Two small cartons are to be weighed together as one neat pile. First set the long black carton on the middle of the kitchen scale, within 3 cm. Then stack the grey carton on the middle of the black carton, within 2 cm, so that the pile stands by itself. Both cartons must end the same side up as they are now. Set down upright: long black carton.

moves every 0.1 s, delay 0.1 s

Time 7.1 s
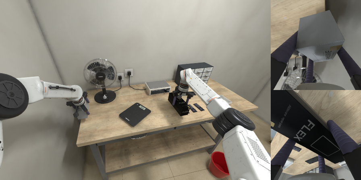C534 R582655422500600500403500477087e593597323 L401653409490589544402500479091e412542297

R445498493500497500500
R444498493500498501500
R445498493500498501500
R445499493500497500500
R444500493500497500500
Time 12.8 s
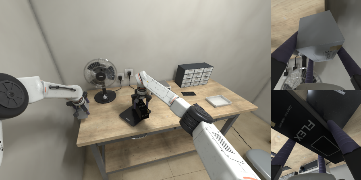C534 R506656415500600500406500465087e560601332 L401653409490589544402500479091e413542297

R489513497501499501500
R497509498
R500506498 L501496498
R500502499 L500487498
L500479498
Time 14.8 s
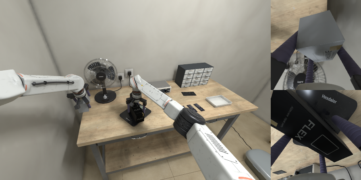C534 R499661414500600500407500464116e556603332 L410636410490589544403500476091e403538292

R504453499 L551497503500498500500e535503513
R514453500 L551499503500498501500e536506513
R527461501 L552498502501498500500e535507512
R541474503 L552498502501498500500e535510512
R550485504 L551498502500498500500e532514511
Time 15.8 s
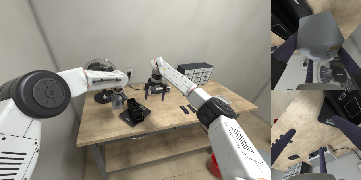C534 R534633417499600500407499464116e578588330 L466634414485589543405500468091e440542300

R548492503 L550498502500498499500e527537512
R539494502 L548501502501498499500e525542511
R527495501 L541502502501498500500e526546508
R513497500 L527504500e520541506
L515505499e511535504
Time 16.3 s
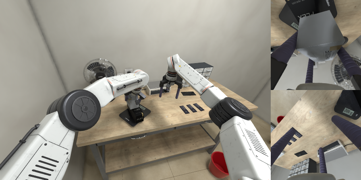C534 R558630420499600500407499464116e588586327 L493635415484589542407500464091e454560304

L507504499e506529503
Le505519502
hold
hold
hold
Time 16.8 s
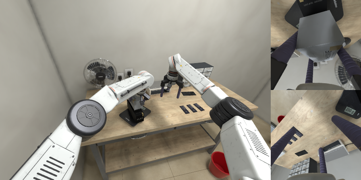C534 R559630420500600500407500464116e588585327 L498637416484589542407500464091e456569305

hold
hold
R498499499 L498499496
hold
hold
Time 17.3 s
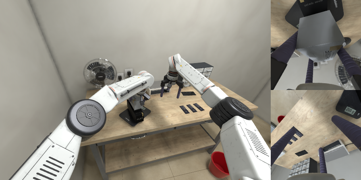C534 R559630420500600500407500464116e588585327 L498637416484589542407500464091e456569305

hold
L498504496
L497510496
L497510497
L498508497
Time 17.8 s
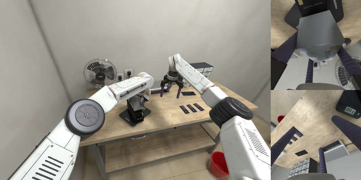C534 R559630420500600500407500464116e588585327 L498640415484589542407500464091e455569305

L498505497
L499503497
hold
L499500497500500500525
L498499497
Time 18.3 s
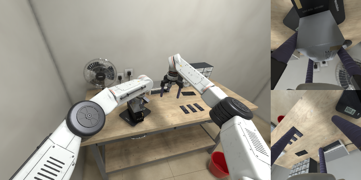C534 R559630420500600500407500464116e588585327 L498643415484589542407500464091e455570306

hold
hold
L499497497
L500490493
L502480488
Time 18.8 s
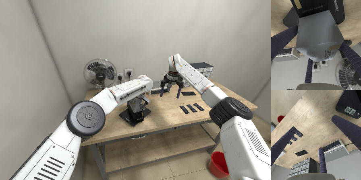C534 R559630420500600500407500464116e588585327 L498643415484589542407500464116e455570306

L504469484
L506462480e494476496
L507458478e494476495
L506457477e495474493
L504460474e492471491
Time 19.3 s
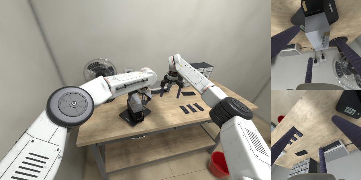C534 R559630420500600500407500464116e588585327 L501626407484589543407500464116e449555304

L500465469e487470490
L495473464e482471488
L490481462e479473487
L490488467e482479489
L492493474e488487493
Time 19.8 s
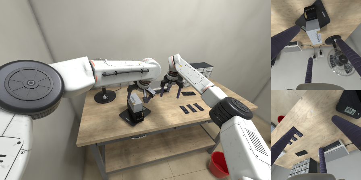C534 R559630420500600500407500464116e588585327 L500610390484589543407500464116e439535296

L495497485
hold
hold
hold
hold
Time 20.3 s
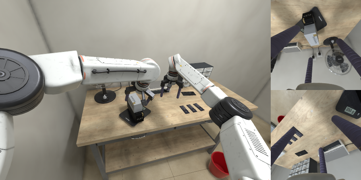C534 R559630420500600500407500464116e588585327 L498608384484589542407500464116e435530293

hold
L499498498
L499498499
hold
hold
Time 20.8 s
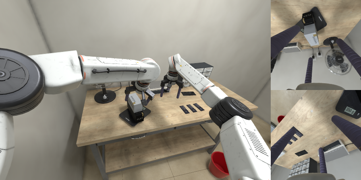C534 R559630420500600500407500464116e588585327 L498608384484589542407500464116e435530293

hold
hold
hold
hold
hold
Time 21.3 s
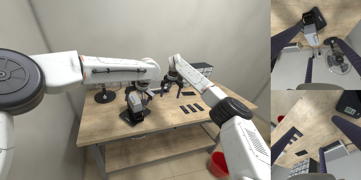C534 R559630420500600500407500464116e588585327 L498608384484589542407500464116e435530293

hold
hold
hold
hold
hold
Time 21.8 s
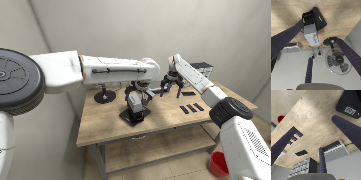C534 R559630420500600500407500464116e588585327 L498608384484589542407500464116e435530293

done
